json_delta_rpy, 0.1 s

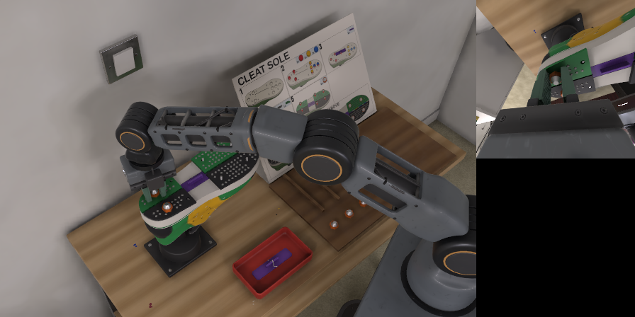R 644 164 227, 0 0 -100, -56 -83 0, 21. Camera 141 633 1118, 34 -54 -77, -85 -52 -1

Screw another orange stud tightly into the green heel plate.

{"arm": {"grip": 0.00}}
